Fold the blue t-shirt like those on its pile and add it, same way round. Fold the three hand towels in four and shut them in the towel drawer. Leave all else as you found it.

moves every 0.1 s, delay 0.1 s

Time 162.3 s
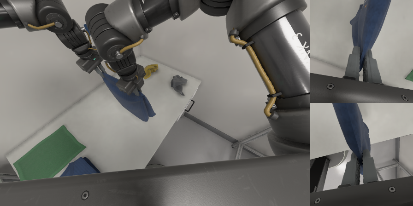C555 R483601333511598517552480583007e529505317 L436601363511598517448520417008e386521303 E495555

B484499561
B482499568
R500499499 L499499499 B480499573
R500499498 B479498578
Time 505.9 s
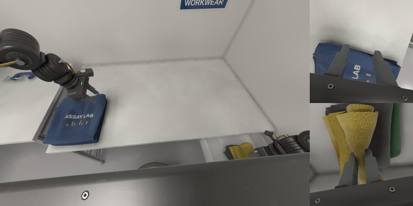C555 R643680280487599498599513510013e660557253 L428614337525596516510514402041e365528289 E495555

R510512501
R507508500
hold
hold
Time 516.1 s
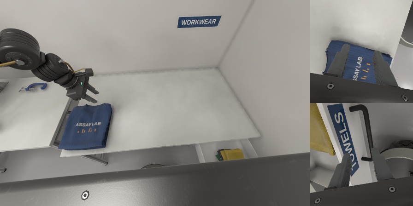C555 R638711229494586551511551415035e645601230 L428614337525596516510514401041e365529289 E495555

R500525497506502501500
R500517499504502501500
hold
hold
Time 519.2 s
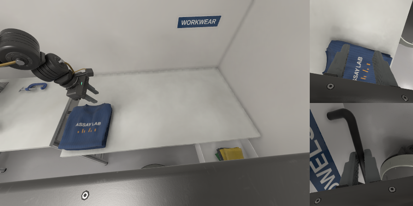C555 R636733241494582557508557418012e626621222 L428614337525596516510514402041e365529289 E495555

R499499514
R499499516
R498499519
R498499522
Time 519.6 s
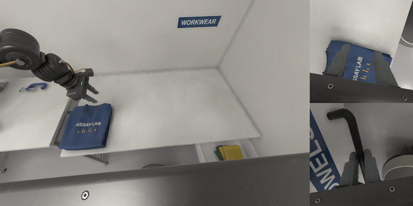C555 R636733246495582557508557418012e629620227 L428614337525596516510514402041e365529289 E495555

R498499525
R497499527
R497499529e506497522
R497499530e506497522
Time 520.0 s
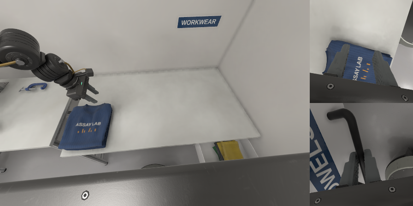C555 R635733255495582557508557418012e632618234 L428614337525596516510514402041e365529289 E495555

R497499532
R497499533
R497499534
R497499534
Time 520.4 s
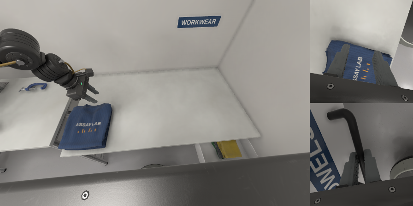C555 R634733267495582557508557418012e634616241 L428614337525596516510514402041e365529289 E495555

R497499533
R497499532
R497499531
R497499530
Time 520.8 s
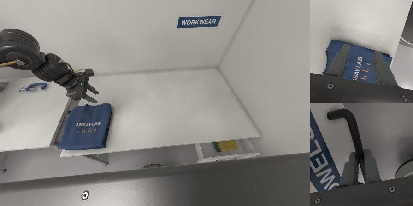C555 R633733279494582556508557418012e635615248 L428614337525596516510514402041e365529289 E495555

R497499528
R497499527
R498499524
R498499522e498500513
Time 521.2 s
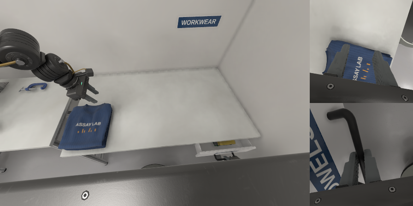C555 R632733289494582556508557418012e636614253 L428614337525596516510514402041e365529289 E495555

R498499519
R498499519
R498499517
R498499516
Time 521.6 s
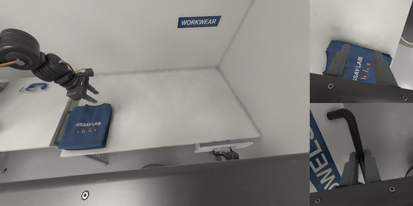C555 R631733295494582557508557418012e635614257 L428614337525596516510514402041e365529289 E495555

R499499515
R499499514
R499499512
R499500509
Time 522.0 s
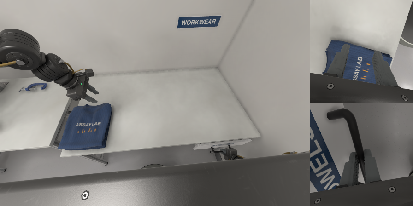C555 R631733300494582557508557418012e634614259 L428614337525596516510514402041e365529289 E495555

R499500508
R499500507
R499500506
R500500505
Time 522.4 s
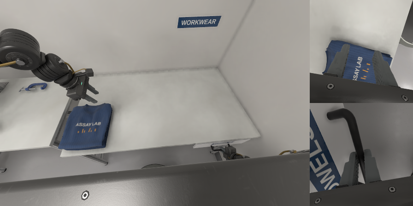C555 R631733303494582557508557418012e634614260 L428614337525596516510514402041e365529289 E495555

R500500504
R500500504
hold
hold
R500500503501501500510
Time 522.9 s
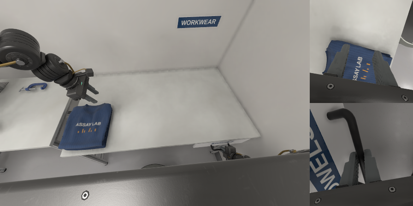C555 R631733303494582557508557418012e634614261 L428614337525596516510514402041e365529290 E495555

R500500503501501500522
R500500500
R500499496500500500505
R501497493
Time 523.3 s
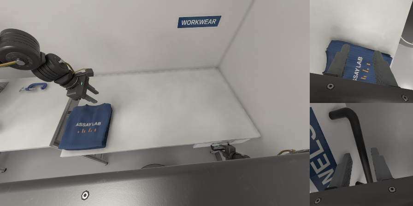C555 R630733304494582557508558419035e634614260 L428614337525596516510514401041e365529289 E495555

R501494492
R501489489
R501484488
R502479486
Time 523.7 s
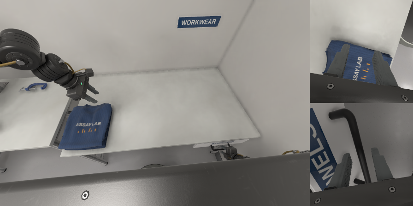C555 R631731301494582557508557419035e637610259 L428614337525596516510514402041e365529289 E495555

R501476485
R501475484
R501475484500500500508
R501476484498499499500e515477500
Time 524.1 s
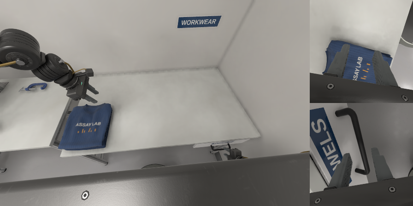C555 R631722295495582557508557419035e644602257 L428614337525596516510514402041e365529289 E495555

R500476485497497498516
R499476485496496498500
R497476484496496498507
R496474484496496498500
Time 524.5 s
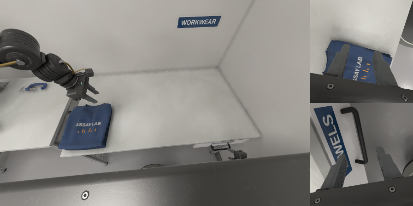C555 R631714290495584554511554417051e648595257 L428614337525596516510514401041e365529289 E495555

R495472484496496498507
R493471484496496498500
R492471483496496498508
R491469483496496497500
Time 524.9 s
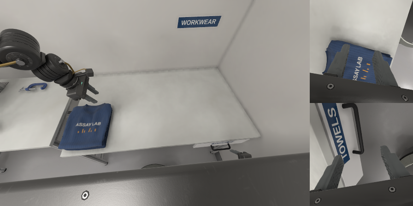C555 R630704284495587549517549415065e653584256 L428614337525596516510514402041e365529289 E495555

R491468483496496497507
R490467482496496498500
R490469483496496498500
R493479488
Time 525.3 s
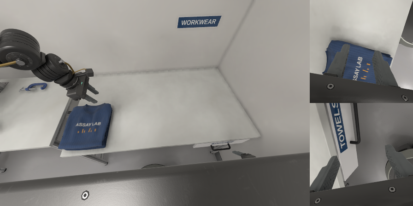C555 R626690276496590544524543413080e658571252 L428614337525596516510514401041e365529289 E495555

hold
hold
hold
R500500500
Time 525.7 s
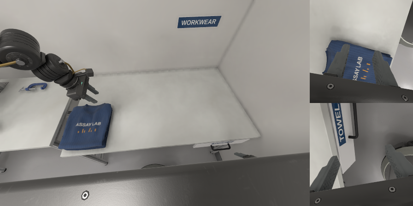C555 R624686274496591542526542413080e658569252 L428614337525596516510514401041e365529289 E495555

hold
hold
hold
hold
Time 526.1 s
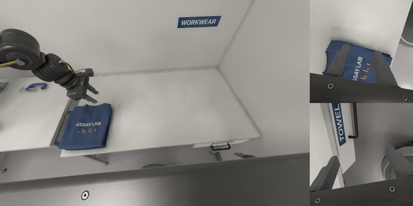C555 R624686274496591542526542413080e658569252 L428614337525596516510514402041e365529289 E495555

hold
hold
hold
hold
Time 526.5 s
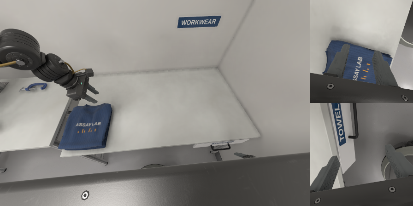C555 R624686274496591542526542413080e658569252 L428614337525596516510514402041e365529289 E495555

hold
hold
hold
hold
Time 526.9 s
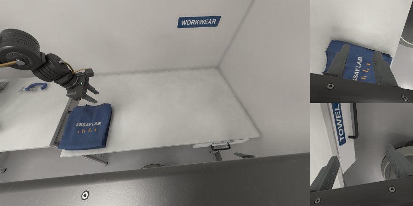C555 R624686274496591542526542413080e658569252 L428614337525596516510514402041e365529289 E495555

done
